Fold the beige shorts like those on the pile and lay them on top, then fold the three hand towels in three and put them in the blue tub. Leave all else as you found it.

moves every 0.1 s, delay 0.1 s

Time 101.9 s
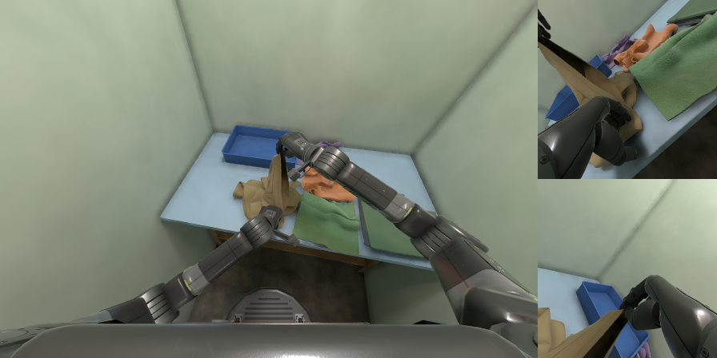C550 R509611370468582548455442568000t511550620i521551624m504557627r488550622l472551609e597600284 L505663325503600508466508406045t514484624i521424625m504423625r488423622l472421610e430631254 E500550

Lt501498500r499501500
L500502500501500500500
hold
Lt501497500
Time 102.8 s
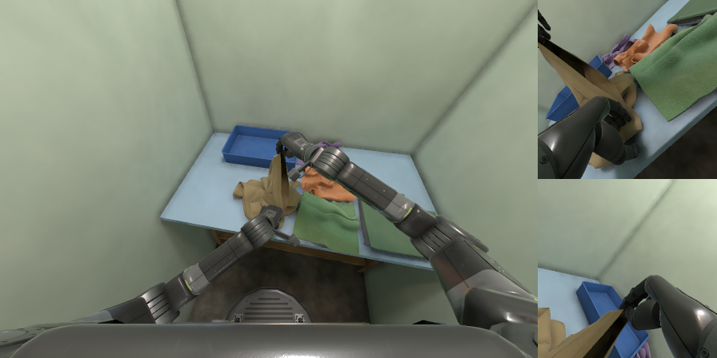C550 R509611370468582548455442568000t511550620i521551624m504557627r488550622l472551609e597600284 L505663325503600508466509406039t515480624i521426625m504425625r487427622l472426610e430631254 E500550

Lt499508501i500497501m500499501r500498500l500497500
Lt499513504i500496502m500499502r501500500l500499500
L499501499t499507503i500498501m500499501r500505500l500504500
L499502499t499506501i500500501r500502500l500501500
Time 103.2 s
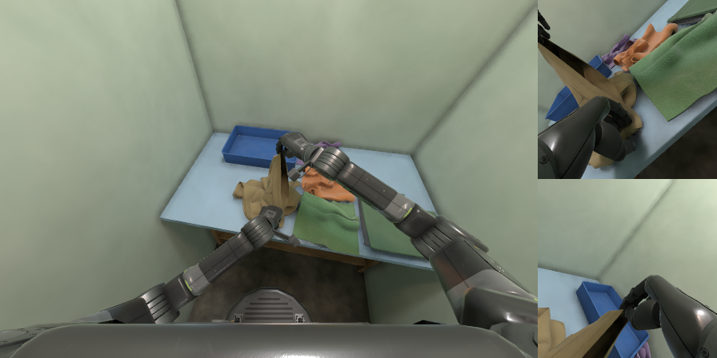C550 R509611370468582548455442568000t511550620i521551624m504557627r488550622l472551609e597600284 L505664325503600509466509406028t516472623i521429625m504428625r487427622l472425610e430631254 E500550

Lt499506501
Lt499503501i500502500m500503500r500501500l500501500
Lt500498500i500503499m500501500r500505500l500505500
L499502499t500493499i500505499m500502500
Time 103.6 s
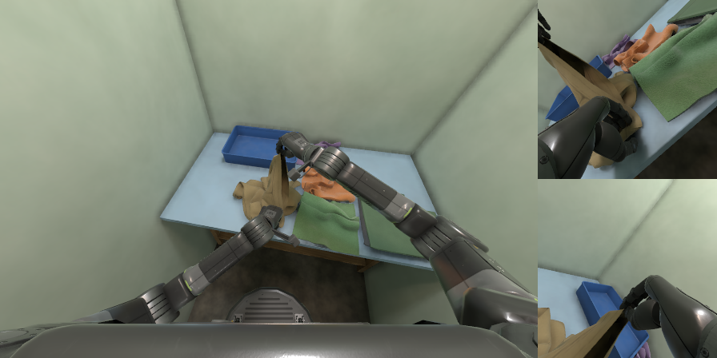C550 R509611370468582548455442568000t511550620i521551624m504557627r488550622l472551609e597600284 L505663325503600509466509406029t515473624i521430626m504429625r487430622l472427610e430631254 E500550

Lt500502501i500501500r500501500l500501500
Lt500500501i500503500m500504500r500501500l500501500
L499501500t500499500m500502500r500502500l500503500
Lt501489497i500507498m500504499r500504500l500504500
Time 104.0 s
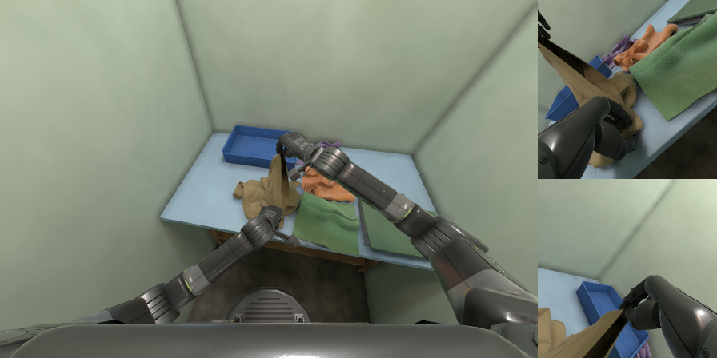C550 R509611370468582548455442568000t511550620i521551624m504557627r488550622l472551609e597600284 L505663325503600509466509406023t515470624i521433625m504431625r487434622l472431610e430631254 E500550

Lt501483495i500509498m500505499r500504500l500504500
Lt502481493i500510497m500506498
L499501499t501485494i500509497m500506498r500502500l500502500
L499502499t501492497i500507498r500502500l500503500
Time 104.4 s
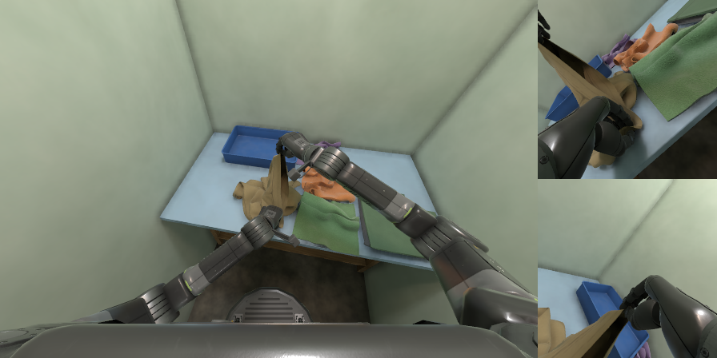C550 R509611370468582548455442568000t511550620i521551624m504557627r488550622l472551609e597600284 L505664325503600509466509406004t516457620i521440624m504436624r487438622l472436610e430631254 E500550

Lt501496499i499505499m500502500
Lt501497500r500503500
Lt500499500i499504499l500502500
L499502499t501495499i500506499m500503500r500503499
Lt501494498i500507498m500503500
Lt502488495i500510497m501505499l500501500
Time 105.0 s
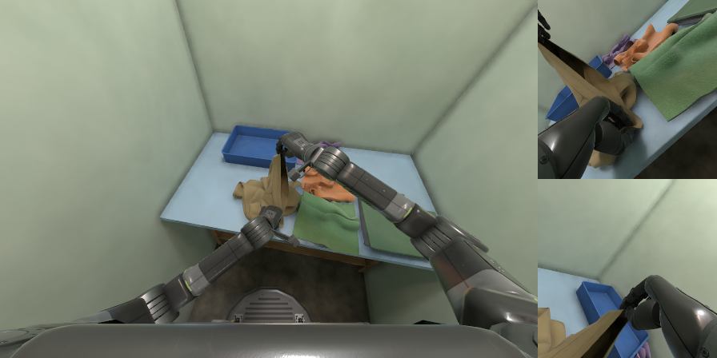C550 R509611370468582548455442568000t511550620i521551624m504557627r488550622l472551609e597600284 L505664325503600509466510407001t516456621i521441624m504439624r487441622l472440610e430631254 E500550

Lt503482491i499513495m501507498r500503500l500502500
Lt503480490i499515494
Lt503480490m500507497
Lt503480490i500516494
Lt503479490m500506498r500502500l500501500
hold
Lt503479489i499517493m500507498r500502500l500502500
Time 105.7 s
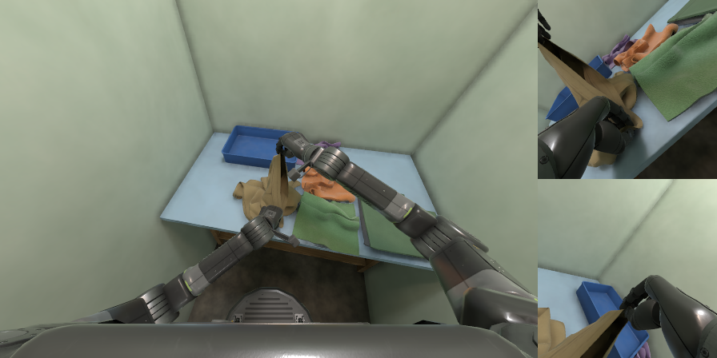C550 R509611370468582548455442568000t511550620i521551624m504557627r488550622l472551609e597601284 L505664325503600509466510407000t516454621i522441625m504442624r487443622l472442610e430631254 E500550

Li498518493r500503500
Lt503479489
hold
Lt503478489m501507497l500501500
Li499519493
L499502499
R499498500 L497498500
R499496500 L494492502500501500500t503477488m501508497r501502499l500501500
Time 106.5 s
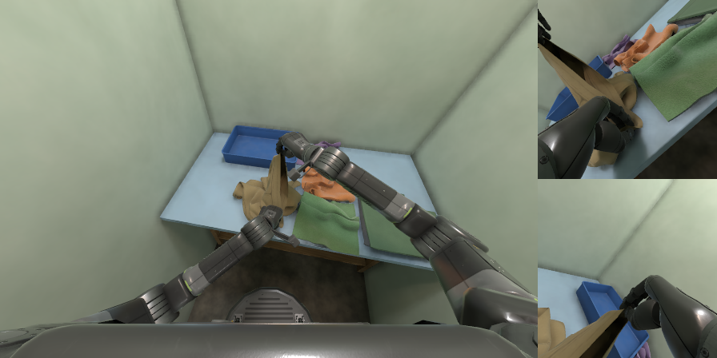C550 R509611370468582548455442568000t511550620i521551624m504557627r488550622l472551609e597600284 L505663325503600509466510407000t516454621i521441625m504443624r487445622l472445610e430631254 E500550

R499493499501501500500 L490482506502501499500
R500491499502502501500 L487472509504502498500i498520492r500502499
R499490498502502501500 L485466511505502498500r500502500
R499489498502501501500 L484466512505502498500
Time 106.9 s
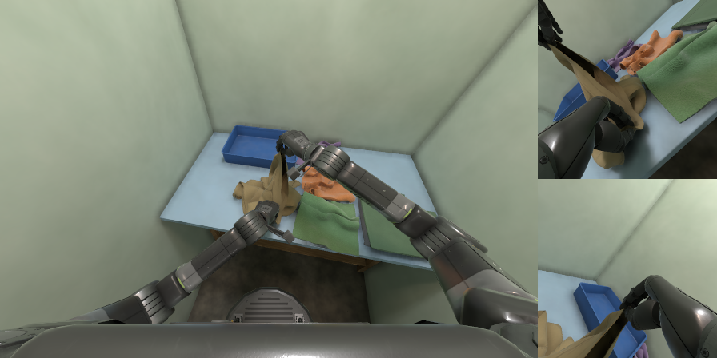C550 R509608370468581550457441568000t511550620i521551624m504557627r488550622l472551609e597601284 L501656328505599512464513408000t516454621i521441626m504443625r487447622l472445610e427630255 E500550

R499488499502501501500 L485467512505501498500
R501488499502502501500 L484468513505501498500m500508496l500501500
R500487499502502501500 L484468514506500497500
R500486499503502501500 L484469514506500497500t504476487
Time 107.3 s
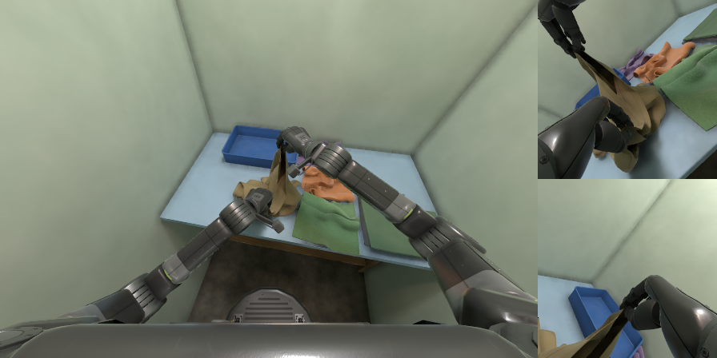C550 R509604370468579552459438567000t511550620i521551624m504557627r488550622l472551609e596601284 L495643333508598519463521409000t515454621i520441626m504443625r488448622l472446610e422627258 E500550

R500486499503502502500 L484470514507500497500
R501486499503502502500 L484470515507500498500e484491510
R501485499503502502500 L484470515507500497500
R501484499503503501500 L484470516507500497500
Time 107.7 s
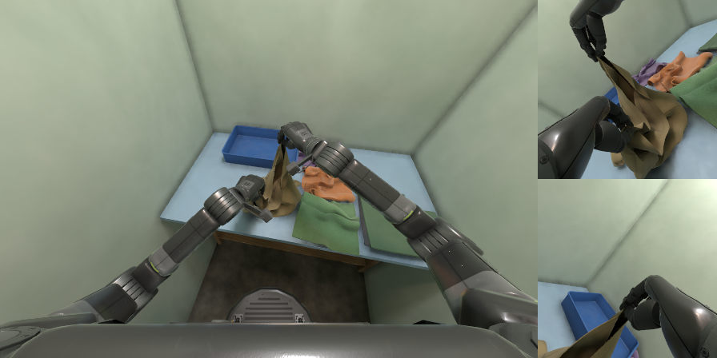C550 R510598371467576556462435566000t511550620i521551624m504557627r488550622l472551609e596602284 L489632339511595528464530412000t515454621i520440626m504443625r488448622l472446610e416624261 E500550

R500484499503503501500 L484471516508500497500
R500483498503503501500 L483471517508500497500
R501483498503502502500 L483471517508500496500
R502482499503503502500 L483471518509500496500
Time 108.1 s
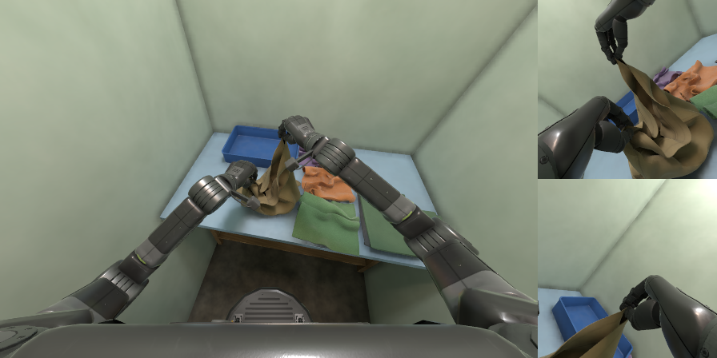C550 R510592371468573560466432565000t511550620i521551624m504557627r488550622l472551609e594603284 L483620347515591537465540415000t515454621i520440626m504443625r488448622l472446610e411621264 E500550

R502483499503503502500 L484472518509500497500
R501482499504503502500 L484473519509500497500
R502481499504503502500 L483473520510500496500
R502481499504503501500 L483474520510500496500
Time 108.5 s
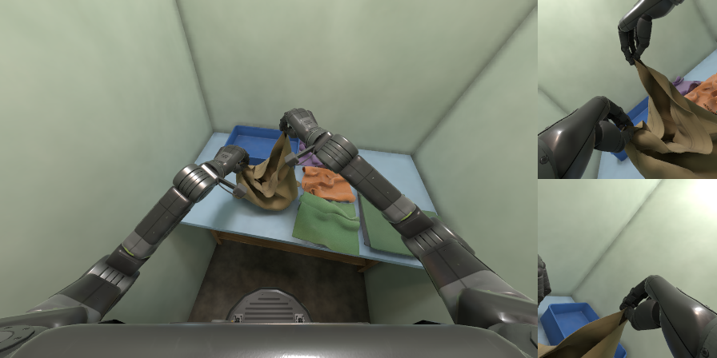C550 R511586371469569565470428563000t511550620i521551624m504557627r488550622l472551609e593603284 L476610355520586548467552421000t515454621i520440626m504443625r488448622l472446610e406617267 E500550

R502481499504503501500 L484476519510499496500
R502483499504503501500e498498503 L485478517509499496500
R502486499503502502500 L489483514507500497500
R501489498502502501500 L491486510505500498500
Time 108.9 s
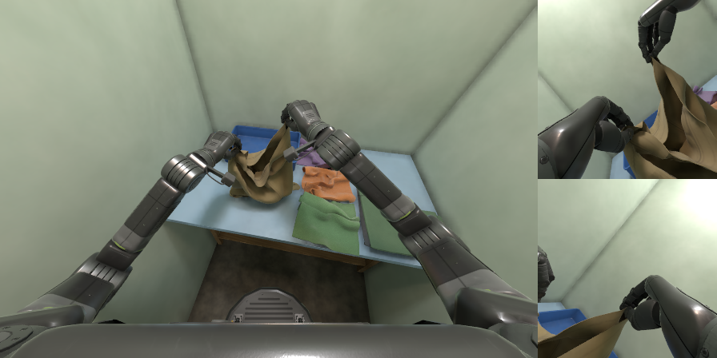C550 R512579371470566569474425560000t511550620i521551624m504557627r488550622l472551609e592603286 L471601363524578558471563428000t515454621i520440626m504443625r488448622l472446610e403615267 E500550

R501493498 L495492505503500499500
L498496501502500499500
hold
hold
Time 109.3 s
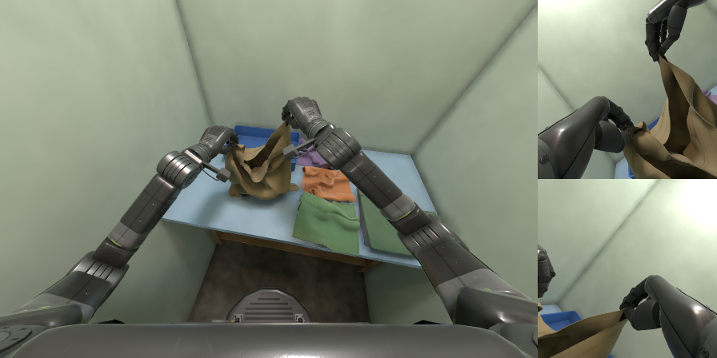C550 R512577371471565570475424560000t511550620i521551624m504557627r488550622l472551609e591603286 L469598365525575561472566430000t515454621i520440626m504443625r488448622l472446610e402613268 E500550

hold
hold
hold
R501498499 L501498499
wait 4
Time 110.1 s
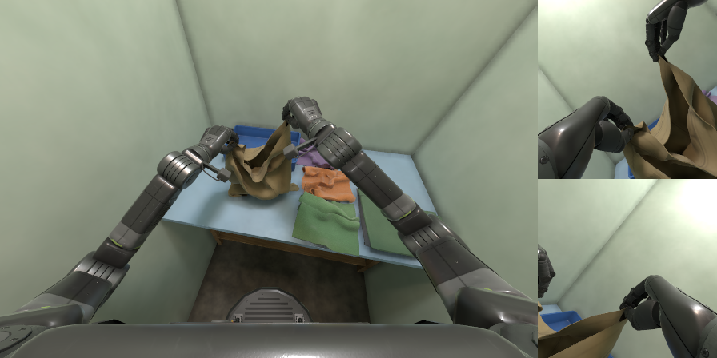C550 R512577371471565570475424560000t511550620i521551624m504557627r488550622l472551609e592603286 L469598365525575561472566431000t515454621i520440626m504443625r488448622l472446610e402614268 E500550

hold
Le504503500
Le513510497
L501499498e523517495
Le529519494
Le526515495
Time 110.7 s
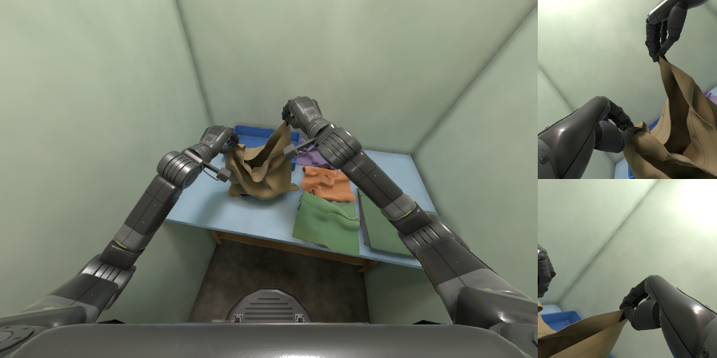C550 R512577371471565570475424560000t511550620i521551624m504557627r488550622l472551609e592602286 L469598365525575561472566431000t515454621i520440626m504443625r488448622l472446610e406617267 E500550

L500499499
hold
hold
hold
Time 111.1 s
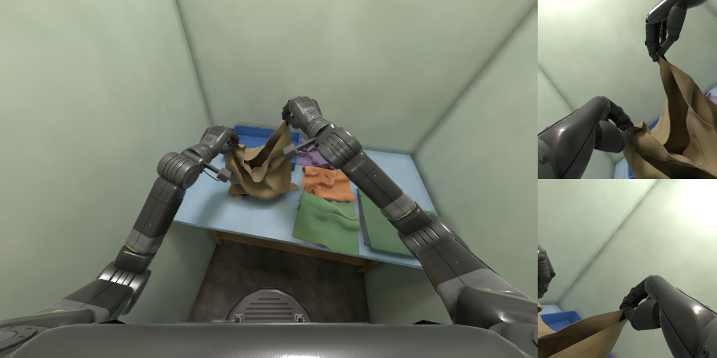C550 R512577371471565570475424560000t511550620i521551624m504557627r488550622l472551609e591602286 L469598365525575561472566431000t515454621i520440626m504443625r488448622l472446610e412621265 E500550

hold
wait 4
R501497499501500500500 L496493502501499500500
R501495499 L492488505503498499500
R502491499502500501500 L486480509505498498500
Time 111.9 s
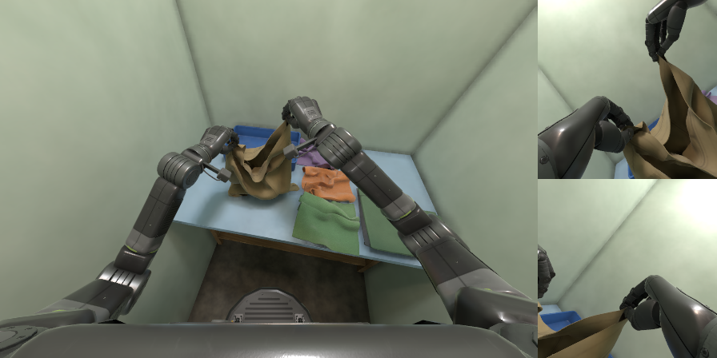C550 R512577371471565570475424560000t511550620i521551624m504557627r488550622l472551609e592602286 L469598365525575561472566431000t515454621i520440626m504443625r488448622l472446610e412621266 E500550

R503488499502500501500 L483475511506497498500
R504485499503501501500 L481470512507497498500
R504485499503501501500 L483471512507497498500
R504484500503501502500 L484471513506497498500
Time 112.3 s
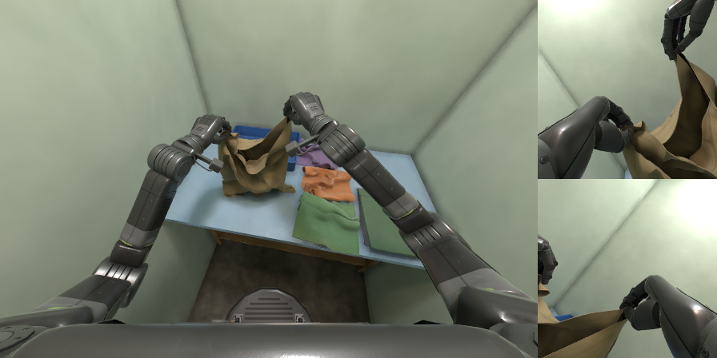C550 R513573371470562572476422558000t511550620i521551624m504557627r488550622l472551609e592602287 L463589370525569568476572435000t515454621i520440626m504443625r488448622l472446610e411618268 E500550

R505483500503501502500 L485471513506497498500
R505482501503502502500 L486469512507497498500
R505482501504502501500 L488470512507497498500
R505481501504501501500 L490470511507497498500
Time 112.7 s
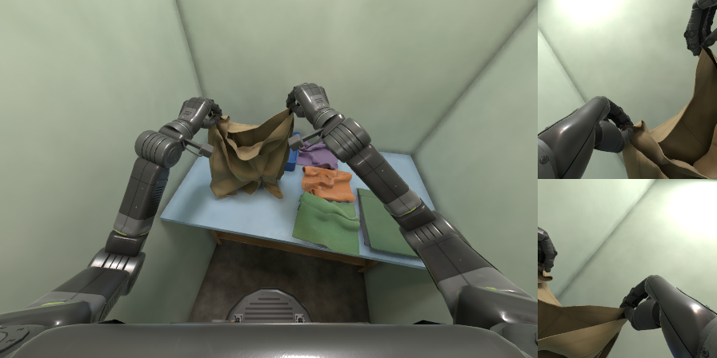C550 R515567372470559575479419555000t511550620i521551624m504557627r488550622l472551609e592601288 L457577376524563574481578440000t515454621i520440626m504443625r488448622l472446610e409615273 E500550

R506480500504501501500 L491469511507497498500
R507479501504502502500 L492469511506498498500
R507479501504502502500 L494469511506498498500
R506478502505502502500e501493505 L495468511506498499500
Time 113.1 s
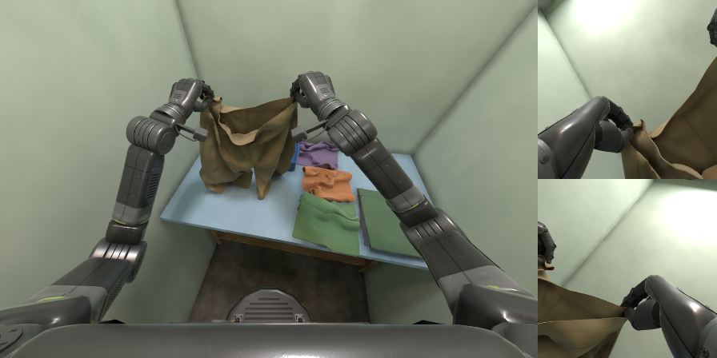C550 R517559373471554579481416551000t511550620i521551624m504557627r488550622l472551609e592599289 L453566381523555580485583447000t515453621i520440626m504443625r488448622l472446610e410612279 E500550

R507477503505502501500e501492506 L496468511507498499500m501509496
R508476504505503501500e499493506 L497467511507499499500
R509474504505503502500e498493506 L497468510506499498500
R509472505506503502500 L497466510506498498500
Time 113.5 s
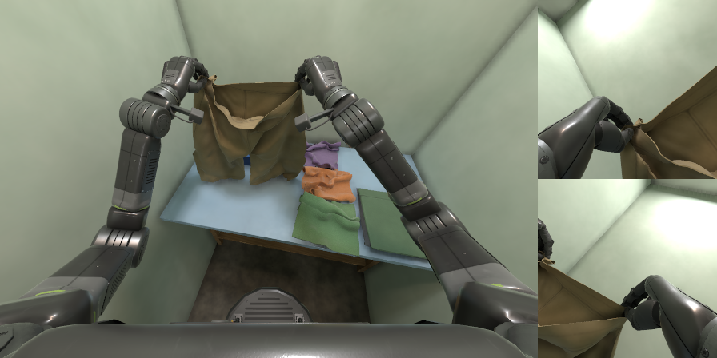C550 R520551375472549583484413546000t511550620i521551624m504557627r488550622l472551609e592596291 L451553386522548585487588454000t515453621i520440626m504443625r488448622l472446610e412607285 E500550

R510472506507503502500 L498467510506498498500i500522491r500501500
R509473506506503502500 L499469509506499499500
R509476505505503502500 L500473508505499499500
R507481503504503501500 L500478506
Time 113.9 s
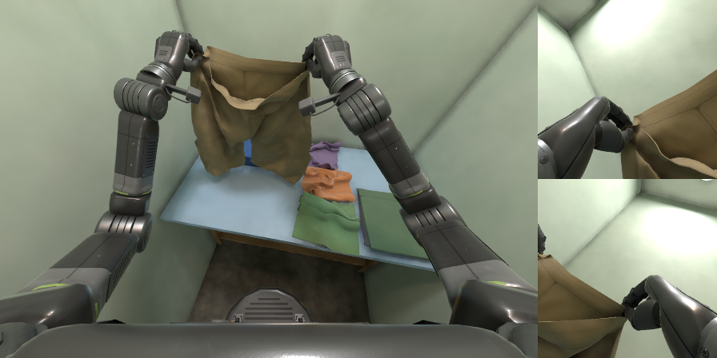C550 R523541378474541587488409540000t511550620i521551624m504557627r488550622l472551609e590593294 L450541391522541589490591460000t515454621i519440626m504443625r488449622l472446610e414601291 E500550

R505485501504502501500 L500484504503499500500
R504491500 L499491501
hold
hold
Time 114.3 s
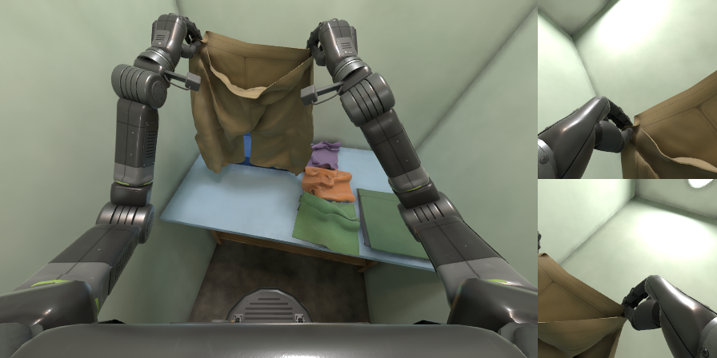C550 R525535379476537590491407536000t511550620i521552624m504557627r488550622l472551609e589592295 L451535393521537590491593464000t515454621i519440626m504443625r488449622l472446610e416598294 E500550

hold
hold
hold
hold
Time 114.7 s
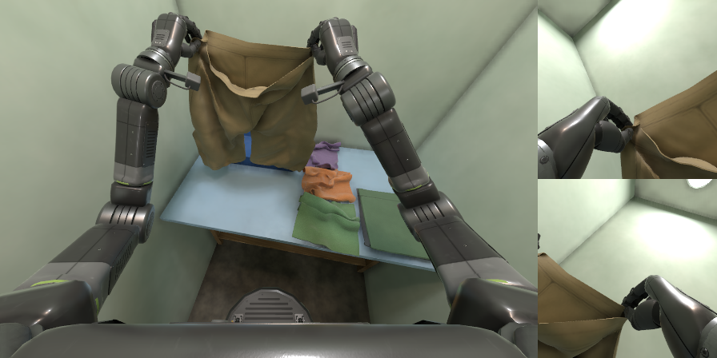C550 R525535379476537590491407536000t511550620i521552624m504557627r488550622l472551609e589592295 L451534393521537590491593464000t515454621i519440626m504443625r488449622l472446610e416598294 E500550

hold
hold
hold
hold
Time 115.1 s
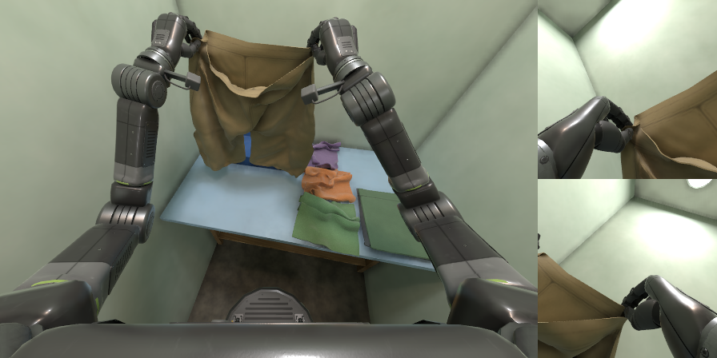C550 R525535379476537590491407536000t511550620i521552624m504557627r488550622l472551609e589592295 L451534393521537590491593464000t515454621i519440626m504443625r488449622l472446610e416598294 E500550

hold
hold
hold
hold
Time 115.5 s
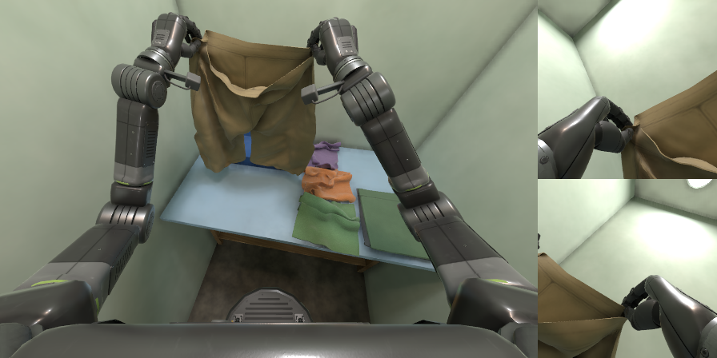C550 R525535379476537590491407536000t511550620i521552624m504557627r488550622l472551609e589592295 L451534393521537590491593464000t515454621i519440626m504443625r488449622l472446610e416598294 E500550

hold
hold
hold
hold
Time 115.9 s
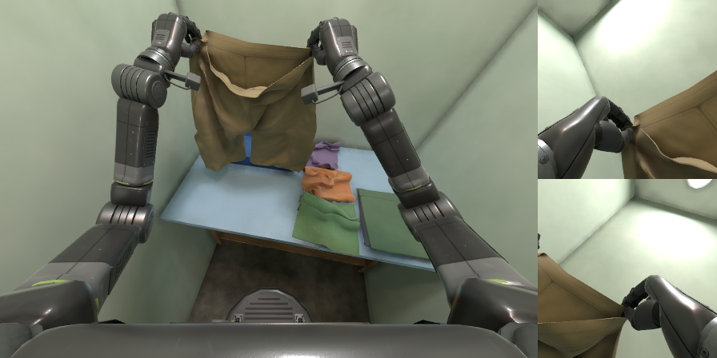C550 R525535379476537590491407536000t511550620i521552624m504557627r488550622l472551609e589592295 L451534393521537590491593464000t515454621i519440626m504443625r488449622l472446610e416598294 E500550

hold
hold
hold
hold
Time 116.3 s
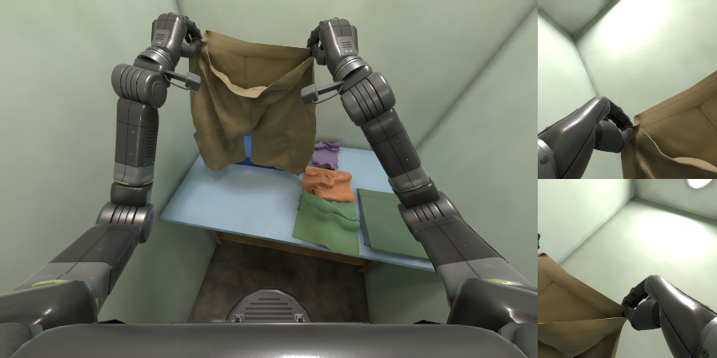C550 R525535379476537590491407536000t511550620i521552624m504557627r488550622l472551609e589592295 L451534393521537590491593464000t515454621i519440626m504443625r488449622l472446610e416598294 E500550

hold
hold
hold
R500497499 L499497498
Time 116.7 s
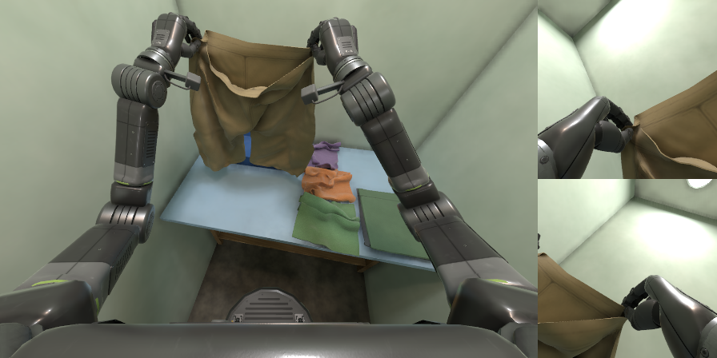C550 R525535379476537590491407536000t511550620i521552624m504557627r488550622l472551609e589592295 L451534393521537590491593464000t515454621i519440626m504443625r488449622l472446610e416598294 E500550

R499495499 L500495498
R498493499500501499500 L500494498
R498494499 L500495498499499499500
R498495499 L500496498
